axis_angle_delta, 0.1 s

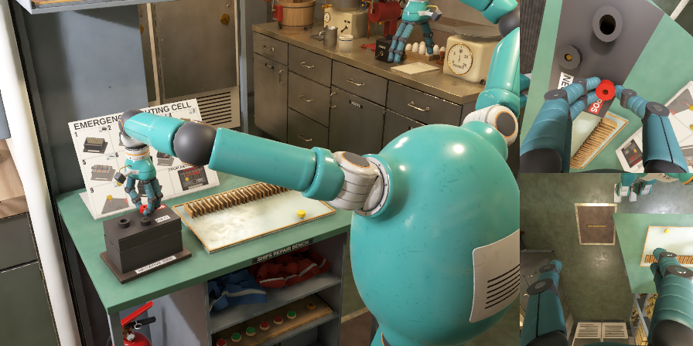R 328 -270 457, 0 0 -100, 0 100 0, 126, tips 0 -75 146, 12 74 147, -12 74 147. L 481 524 136, 0 0 -100, 92 39 0, 17, tips 0 18 145, 12 -16 147, -12 -16 147. Base. Camera -717 938 843, 75 -49 -45, -55 -83 -1

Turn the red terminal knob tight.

right position: 0.1 0.0 0.0
left position: 0.0 -0.2 0.0; rotation: -0.01 0.01 -1.00 29.5; gripper: 0.2; thumb: 0.0 -1.4 -0.6; index: 0.0 0.9 -0.3; middle: 0.0 1.0 -0.3
base: 0.0 0.0 0.0
